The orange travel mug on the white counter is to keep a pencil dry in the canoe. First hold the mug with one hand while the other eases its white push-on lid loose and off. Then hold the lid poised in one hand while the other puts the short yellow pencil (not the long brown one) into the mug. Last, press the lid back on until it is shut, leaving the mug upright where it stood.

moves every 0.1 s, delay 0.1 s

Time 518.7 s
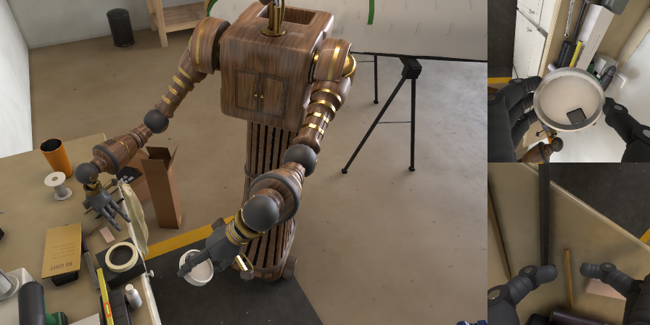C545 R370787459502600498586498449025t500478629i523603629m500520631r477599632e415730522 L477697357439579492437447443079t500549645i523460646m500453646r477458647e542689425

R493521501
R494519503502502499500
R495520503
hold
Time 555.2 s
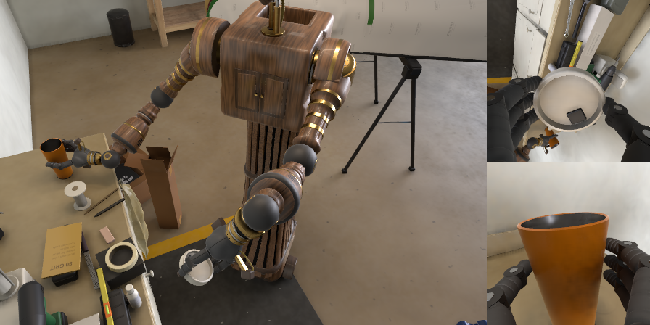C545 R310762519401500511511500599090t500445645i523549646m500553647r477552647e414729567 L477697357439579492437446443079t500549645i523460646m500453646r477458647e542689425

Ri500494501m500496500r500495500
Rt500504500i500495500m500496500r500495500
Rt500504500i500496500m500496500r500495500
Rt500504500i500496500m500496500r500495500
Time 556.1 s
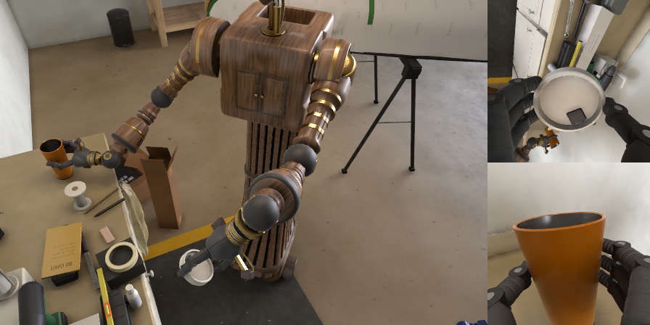C545 R310762519401500511511500599075t500449645i523543647m500542647r477540647e414729567 L477697357439579492437446443079t500549645i523460646m500453646r477458647e542689425

Rm500495500r500501500
Rt500504500m500500499r500499500
Rt500523498i500490499m500492499r500490499
Rt500542492i500480497m500481497r500480496
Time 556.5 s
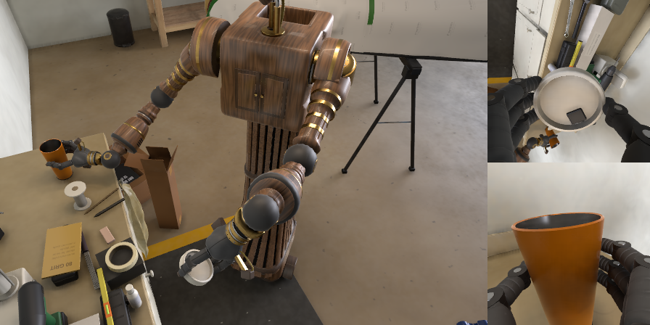C545 R310762519401500511511500599073t500449645i523543647m500540647r477539647e414729567 L477697357439579492437446443079t500549645i523460646m500453646r477458647e542689425

Rt500552483i500473495m500472494r500472493
Rt500550484m500471494
R497502502t500551483i500472494m500470493r500470493
R497499502
R496495501
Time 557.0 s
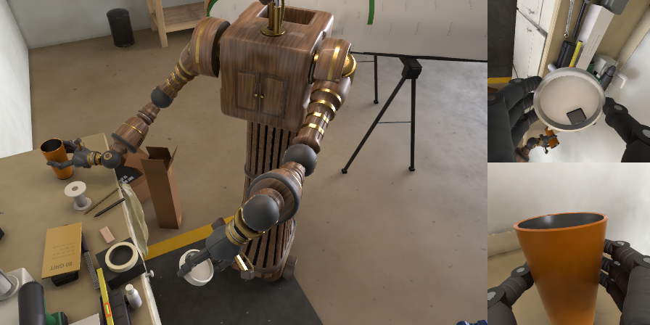C545 R310762519401501511511500599069t500453644i523542646m500540646r477539647e414729567 L477697357439579492437446443079t500549645i523460646m500453646r477458647e542689425

R496486498501499502500
R498478493501498502500
R500471484502494504500
R502466474504490506500
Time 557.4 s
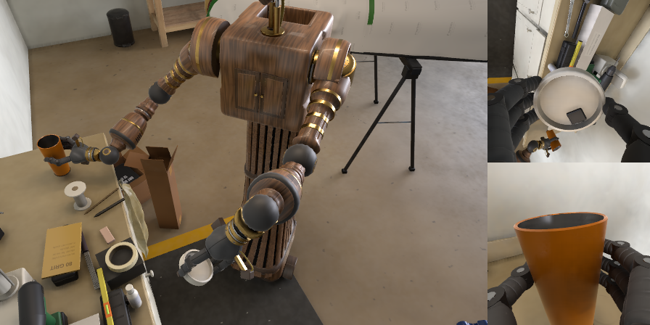C545 R311751515400497505505498600069t500453644i523541646m500540646r477539647e411725572 L477697357439579492437446443079t500549645i523460646m500453646r477458647e542689425

R505465465505487507500
R508467458506485508500
R511470455507483509500
R514473454507482509500
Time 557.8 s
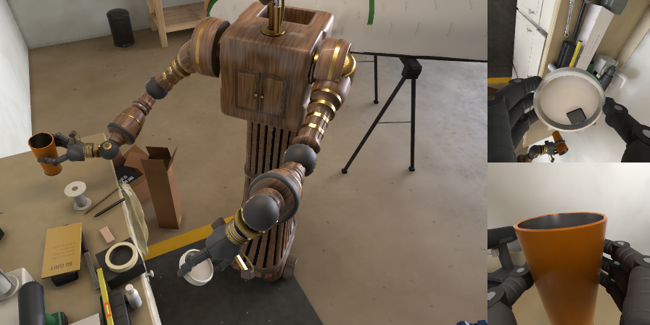C545 R316735496403488481483488598069t500453644i523541646m500540646r477539647e408722573 L477697357439579492437446443079t500549645i523460646m500453646r477458647e542689425

R518476455507481508500
R521479455507480507500
R525484455507480506500
R527488455508480506500
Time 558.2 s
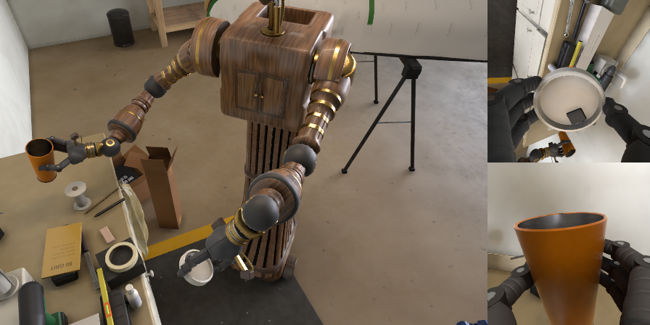C545 R326725477413482455459477588069t500453644i523541646m500540646r477538647e407720574 L477697357439579492437446443079t500549645i523460646m500453646r477458647e542689425

R528492455508480505500
R530495456507480504500
R532498458507480503500
R533500459507480503500
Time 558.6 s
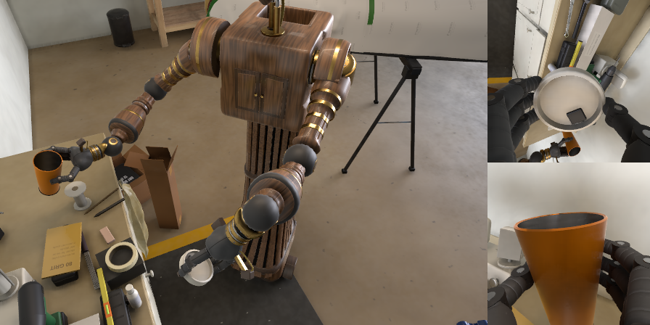C545 R342721456433484428435465568069t500453644i523541646m500540646r477538647e407722571 L477697357439579492437446443079t500549645i523460646m500453646r477458647e542689425

R534502459506480503500
R534503459505480503500
R535503460506480503500
R535504460506481503500
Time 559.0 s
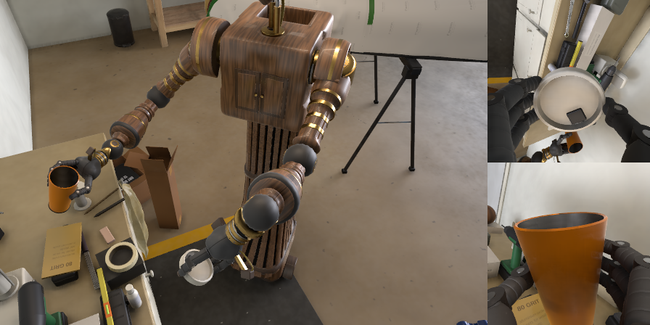C545 R364719434464489407418457537069t500453644i523541646m500540646r477538647e412729562 L477697357439579492437447443079t500549645i523460646m500453646r477458647e542689425

R534504459505482504500
R533504459504483504500
R533504458504484504500
R534504457504484504500
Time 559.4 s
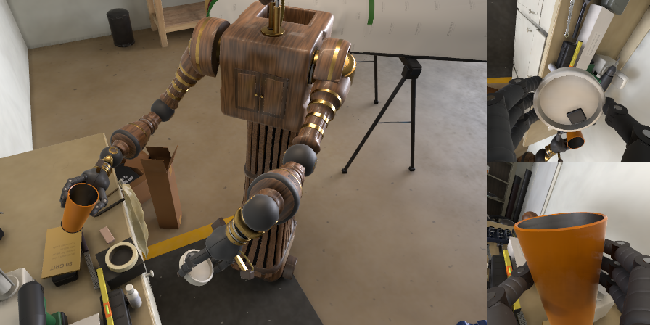C545 R383719416491494401414451511069t500453644i523541646m500540646r477538647e418736545 L477697357440579492437447443079t500549645i523460646m500453646r477458647e542689425

R533504455504485504500
R533506454505486504500
R534506454505488504500
R534506454506488503500
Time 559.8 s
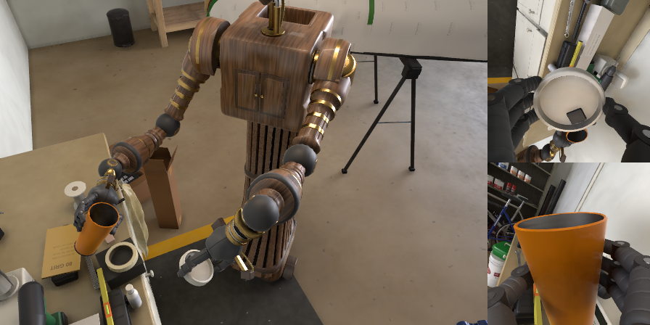C545 R402719396514499401417446489069t500453644i523541646m500540646r477538647e427737523 L477697357440579492437447443079t500549645i523460646m500453646r477458647e542689425

R534510453507489503500
R535513452508490502500
R537518453509490502500
R540523454510490502500
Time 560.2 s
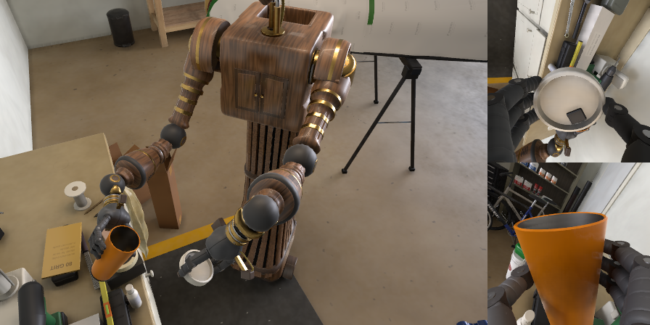C545 R421720377531509405423444470069t500453644i523541646m500540646r477538647e436732502 L477697357440579492437447443079t500549645i523460646m500453646r477458647e542689425

R543529456512490501500
R546534459514490500500
R548537464515490501500
R548540469515491501500
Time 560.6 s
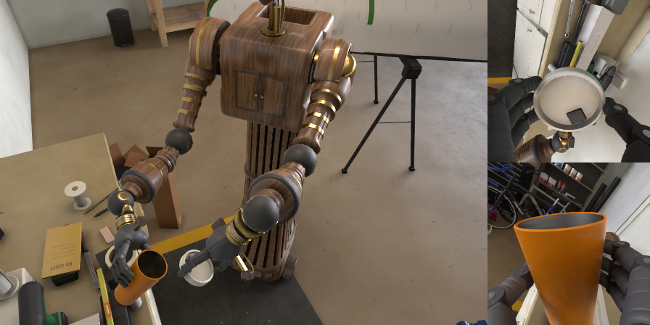C545 R442723361543522413431445452069t500453644i523541646m500540646r477538647e444722484 L477697357439579492437447443079t500549645i523460646m500453646r477458647e542689425

R542539476514493500500
R534536483512494499500
R524534490511495499500
R514534494
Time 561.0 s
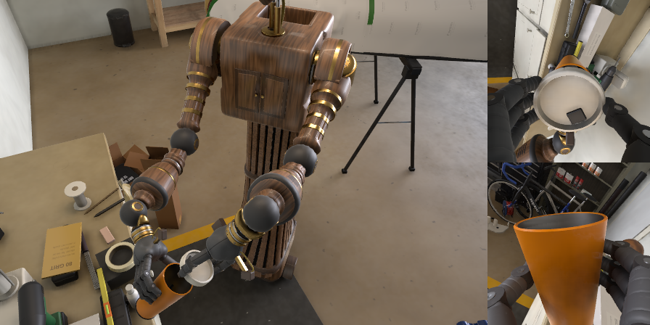C545 R455723354548529417437447444069t500453644i523541646m500540646r477538647e449716477 L477697357439579492437447443079t500549645i523460646m500453646r477458647e542689425

R508535496
hold
hold
hold
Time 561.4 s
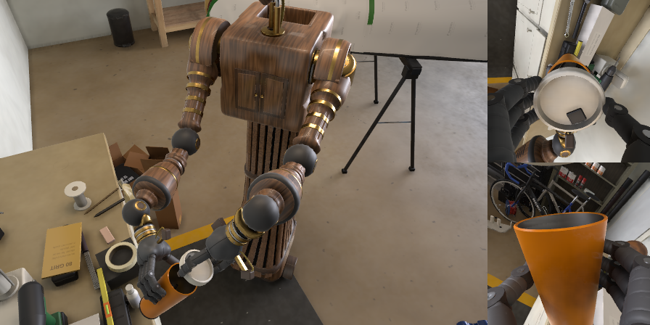C545 R457722354549530418437447443069t500453644i523541646m500540646r477538647e451716476 L477697357439579492437447443079t500549645i523460646m500453646r477458647e542689425

hold
hold
hold
R503538495
hold
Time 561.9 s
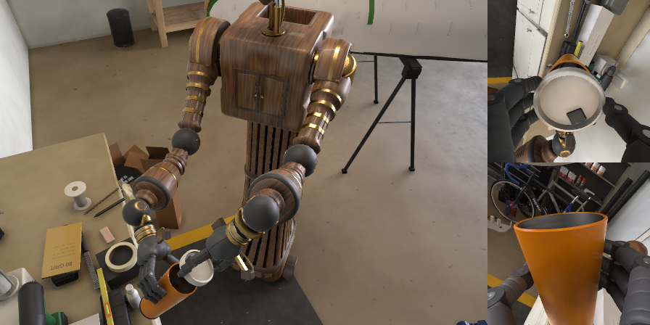C545 R457722354549530418437447443069t500453644i523541646m500540646r477538647e451716476 L477697357439579492437447443079t500549645i523460646m500453646r477458647e542689425

hold
R504538496
hold
L495528497
L493532497
L489539496508500497500
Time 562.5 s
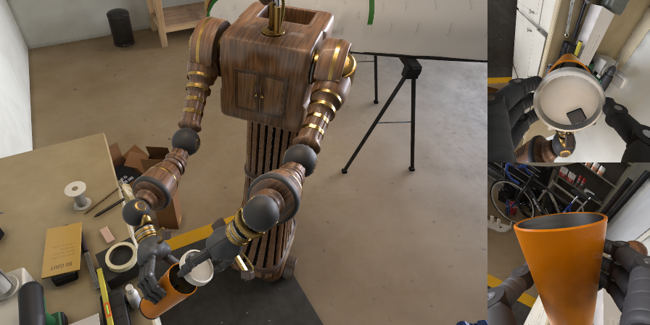C545 R457722354549530418437447443069t500453644i523541646m500540646r477538647e451715476 L477698357439579492437446443079t500549645i523460646m500453646r477458647e541689426

L486545496509500496500
L484550497
L484554498509501496500
L485555499510501495500
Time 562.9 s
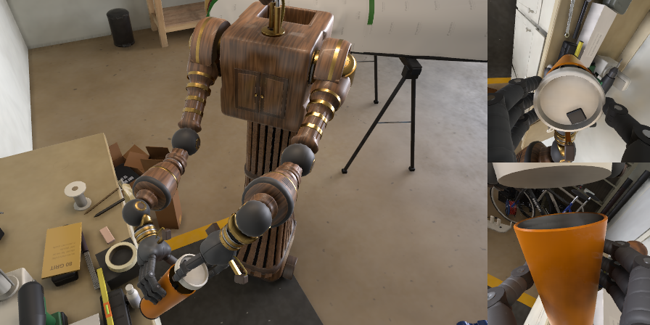C545 R457722354549530418437447443069t500453644i523541646m500540646r477538647e451715476 L473703356440579492438447443079t500549645i523460646m500453646r477458647e540689426

L487554500
L489555501511501495500
L491558503512501494500
L490560503512501494500
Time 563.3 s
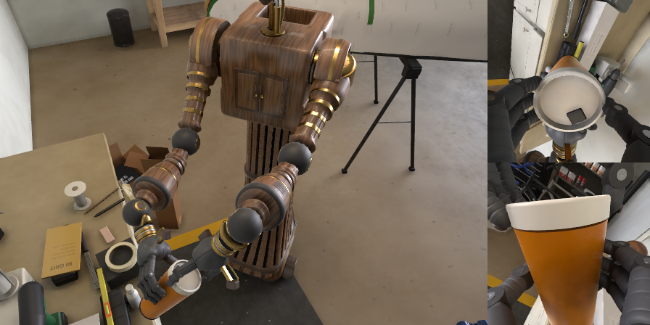C545 R457722354549530418437447443069t500453644i523541646m500540646r477538647e451715476 L469708356439579492438446443079t500549645i523460646m500453646r477458647e538688427

L488566504513501494500
Rm500471494r500472494 L488569505t500447483i500528494m500529496r500528494
L488571506513501493500
L488571507
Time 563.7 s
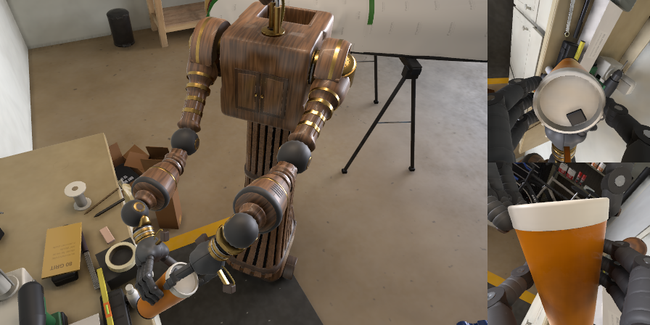C545 R455725355547532418437447443069t500453644i523541646m500540646r477538647e450716477 L466712356439579493438447442079t500549644i523460646m500453646r477458646e537686427

L488570507
L489569508
hold
L490563508
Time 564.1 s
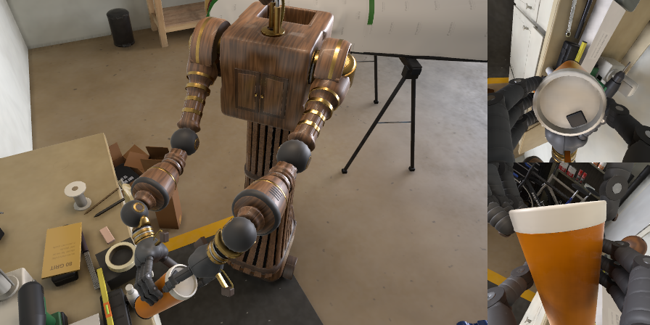C545 R454726355547533418438446443069t500453644i523541646m500540646r477539647e450716477 L466714355439579493438447442079t500550644i523460646m500453646r477458645e537686427

L492559507
L494553507511502493500
L497546506
L500540505510501494500
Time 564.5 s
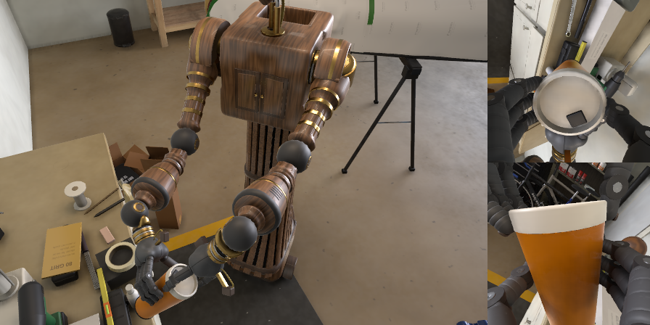C545 R455725355547532418438446443069t500453644i523541646m500540646r477539647e450716477 L466713356439579493438447442079t500550644i523460646m500453646r477458645e537686427

L501535504
L501535503510501495500
L500535503
L499537503
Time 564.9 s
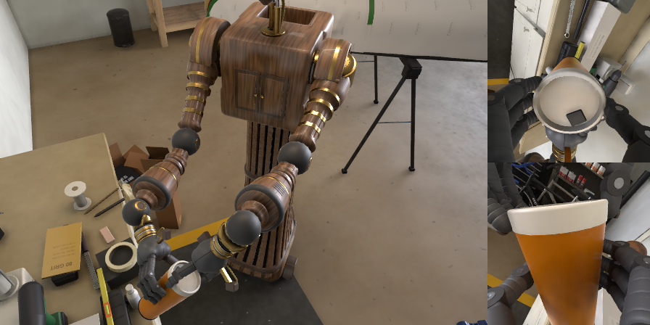C545 R457722354549530418437447443069t500453644i523541646m500540646r477539647e451715476 L469709356440579491438447443079t500549644i523460646m500453646r477458646e538688427

L498539502
hold
hold
L498544501
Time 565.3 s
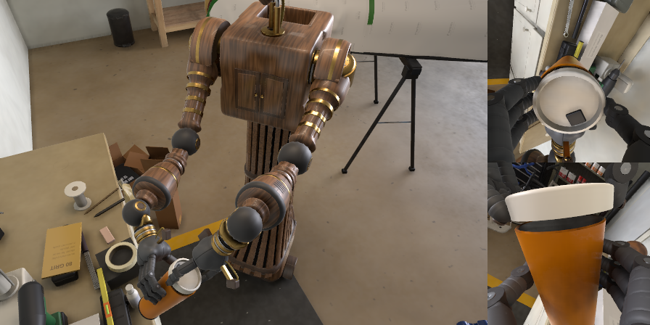C545 R457722354549530418437447443069t500453644i523541646m500540646r477539647e451715476 L469707356440579492438447443079t500549644i523460646m500453646r477458646e538688427

hold
hold
L498539501
L499537501510501495500
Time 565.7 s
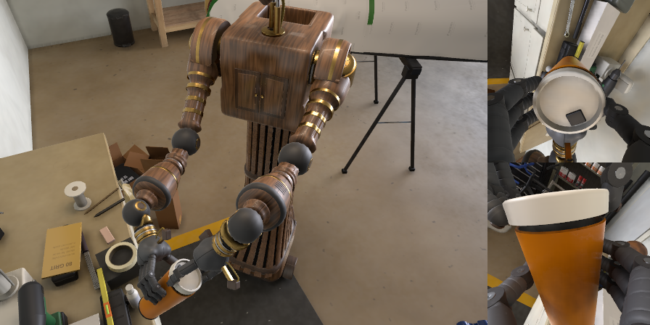C545 R457722354549530418437447443069t500453644i523541646m500540646r477539647e451715476 L469708356439579492438447442079t500549644i523460646m500453646r477458646e538689427

L499536501
L499536500
L498537500
L496541500
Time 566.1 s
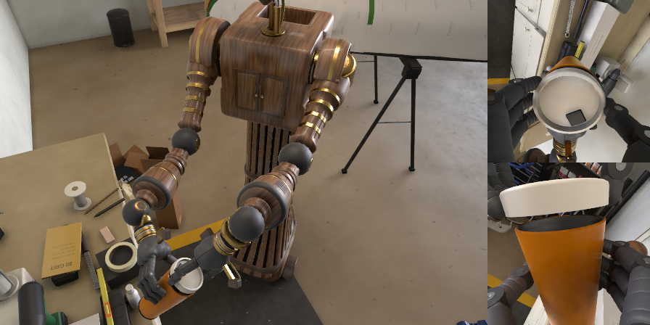C545 R457722354549530418437447443069t500453644i523541646m500540646r477539647e451715476 L470706356440579492438447442079t500549644i523460646m500453646r477458646e538689427

L493546500
L491549501
L490553502511502495500
L490557502
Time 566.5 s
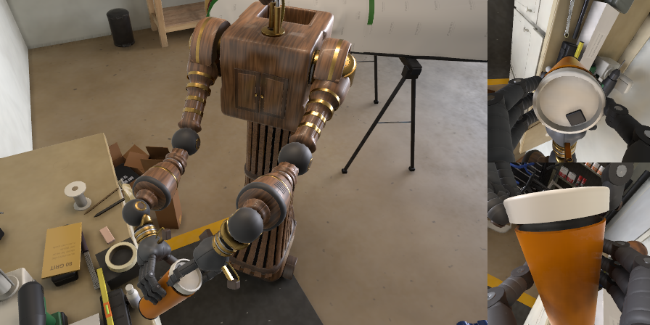C545 R457722354549530418437447443069t500453644i523541646m500540646r477539647e451715476 L469708356440579491438446443079t500549644i523460646m500453646r477458646e538689427

L490559503512501494500
L489564504513501494500
L488569505513501494500
L487572507513501493500
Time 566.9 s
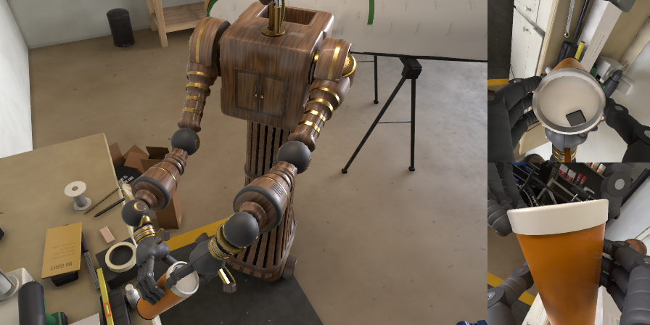C545 R456723354548531418437446443069t500453644i523541646m500540646r477539647e450716476 L467711355440579492438447443079t500549644i523460646m500453646r477457646e537687427

L486575508
L486577509514501493500
L487577510
L488575510
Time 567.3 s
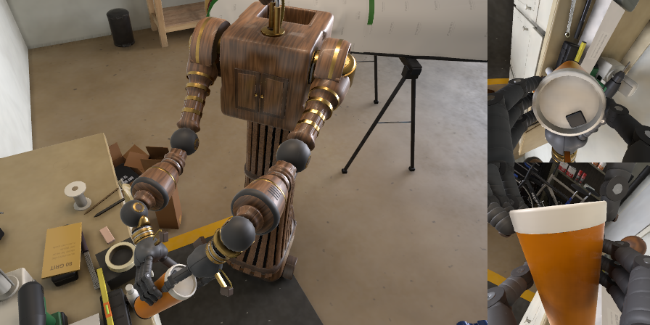C545 R454726355547533418438446443070t500453644i523541646m500540647r477539647e450716477 L465714355440579493438448442079t500549644i523460646m500453646r477458645e537685426

hold
hold
L490567510
L492561509
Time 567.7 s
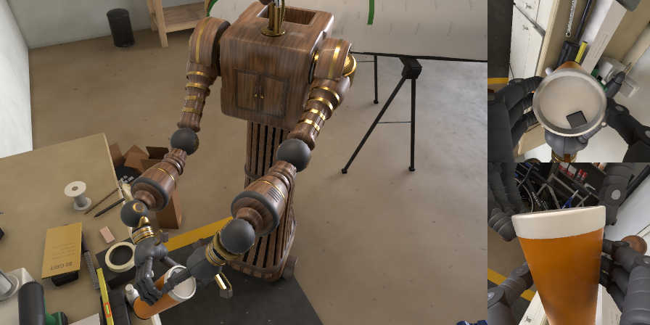C545 R454726355547533418438446443070t500452644i523541646m500540647r477539647e450716477 L465715355439579493438447442079t500550643i523460646m500453646r477458645e537685426

L496552508511502493500
L499544506
L501539505510501494500
L502534505
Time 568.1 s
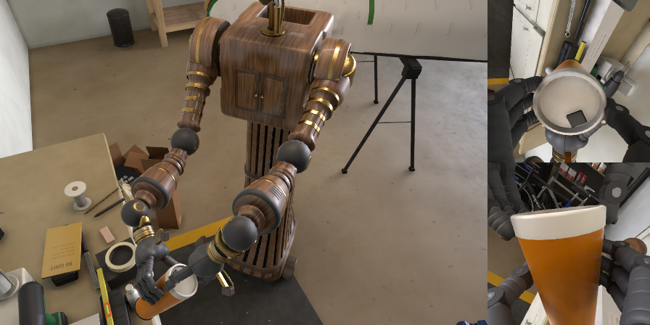C545 R456723354548531418438446443070t500452644i523541646m500540647r477539647e450716476 L467712355440579493438447442079t500549643i523460646m500453646r477458645e537687427

L502535505511501495500
L500536503
L499538503
hold
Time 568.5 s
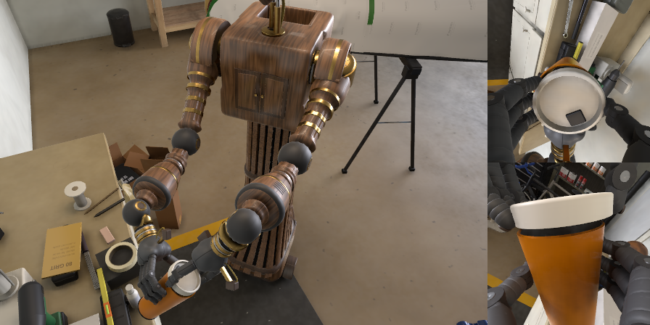C545 R457723354549530418437447443070t500452644i523541646m500540647r477539647e451716476 L468707356439579491438446443079t500549644i523460646m500453646r477457646e538688427

hold
L497544501
L497543501
L498541502
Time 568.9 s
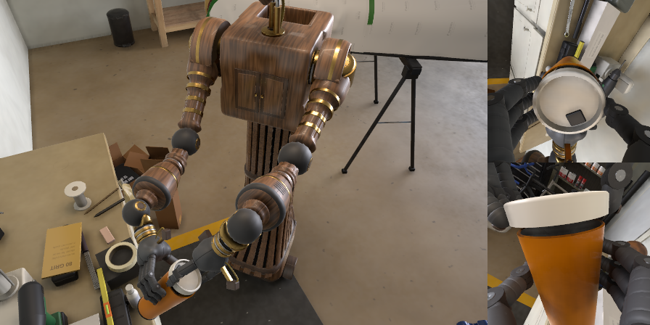C545 R457722354549530418437447443070t500452644i523541646m500540647r477539647e451715476 L469708356439579492438447443079t500549644i523460646m500453646r477457646e538688427

L499538501510501495500
L500536501
L500534501
L499536500
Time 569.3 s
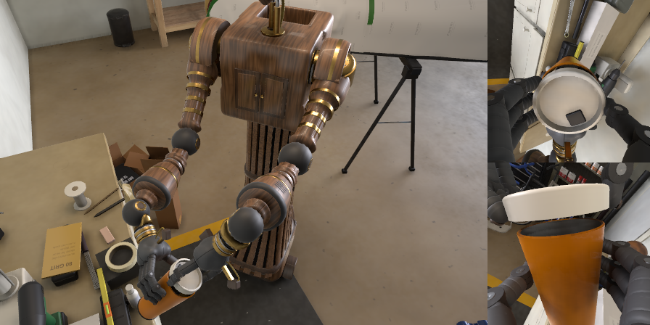C545 R457722354549530418437447443070t500452644i523541646m500540647r477539647e451715476 L470707356440579492438447443079t500549644i523460646m500453646r477457646e538689427

L497538500
L494543500
L492548501
L491551501
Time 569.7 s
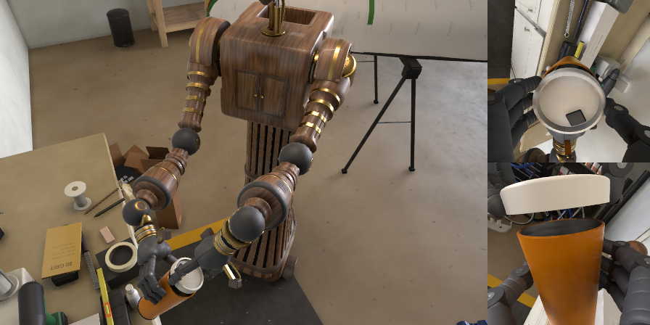C545 R457722354549530418437447443070t500452644i523541646m500540647r477539647e451715476 L470707356440579492438447443079t500549644i523460646m500453646r477457646e538689427

L490554502511501495500
L490556502512501494500
L491559503
L490563504513502494500
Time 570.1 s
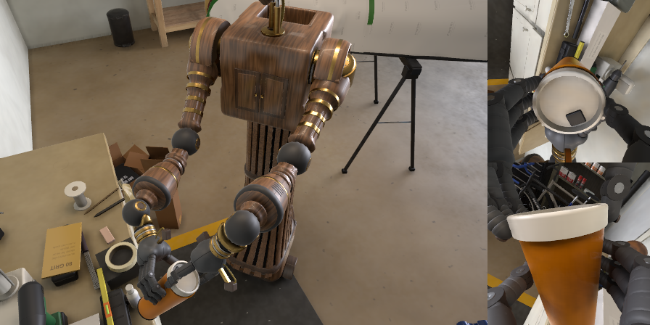C545 R457722354549530418437447443070t500453644i523541646m500540647r477539647e451715476 L467710356440579492438447443079t500549644i523460646m500453646r477457646e537688427

L489569506
L488573507513501493500
L488579509514501493500
L488581510
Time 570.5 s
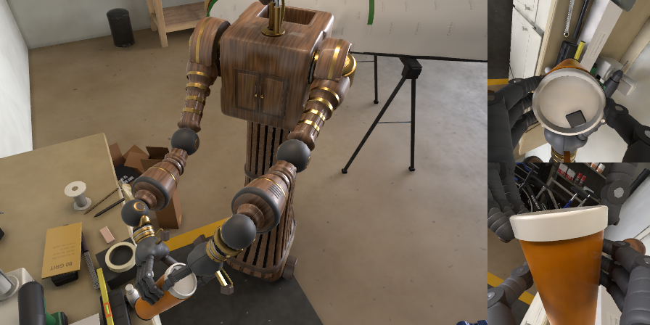C545 R455724354547531418437446444070t500453644i523542646m500540647r477539647e450716477 L465712355440579492438447443079t500549644i523460646m500452646r477457645e536685427

L488582510514501492500
L488581510
L489579511
hold
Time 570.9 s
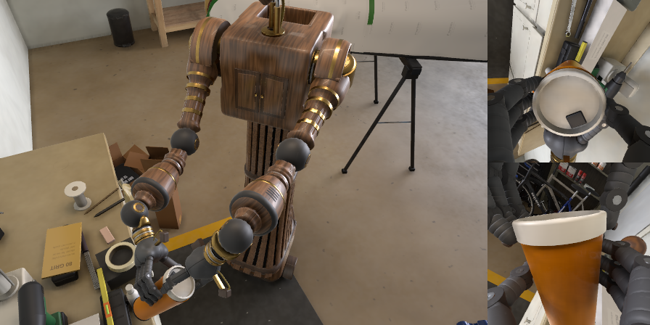C545 R454726355547533418438446443070t500452644i523542646m500540647r477539647e450716477 L464716355440579493438448442079t500549643i523460646m500453646r477458645e536684426

hold
L492570511
L493566510513502492500
L496559509
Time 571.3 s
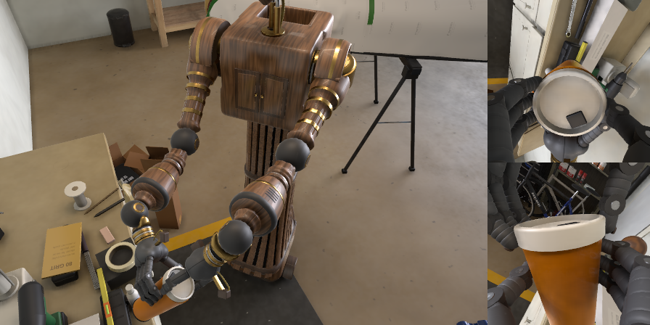C545 R454726355547532418438446443071t500451644i523542646m500540647r477539647e450716477 L464716355439579493438447442079t500550643i523460646m500453646r477458645e536684426

L498552508512502493500
L501545507511501493500
L503540506511501494500
L503536505
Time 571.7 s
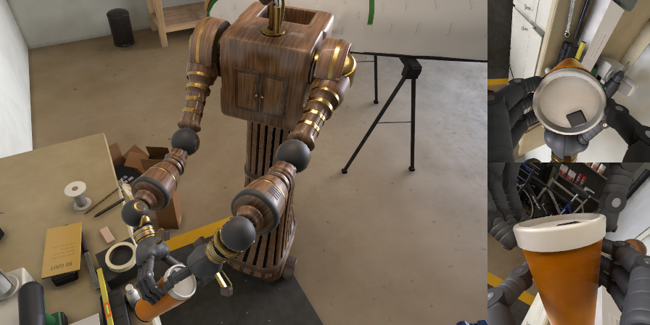C545 R456723354548531418438446443071t500452644i523542646m500540647r477539647e450716476 L466713355440579492438447442079t500549643i523460646m500453646r477458645e537686427

L504535504511502495500
L503536503
L501539502
L499539501
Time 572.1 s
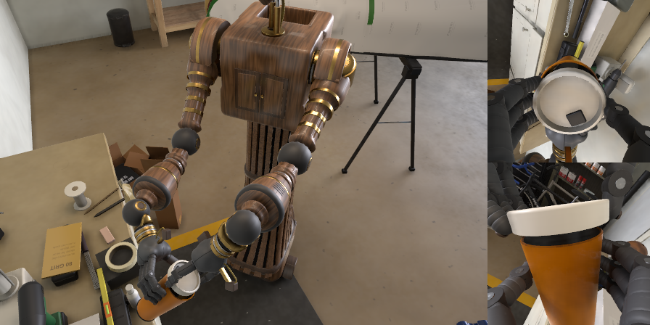C545 R457722354549530418437447443071t500452644i523542646m500541647r477539647e451715476 L468709356439579492438446443079t500549643i523460646m500453646r477458645e538688427

hold
hold
hold
L497544501
L498546500
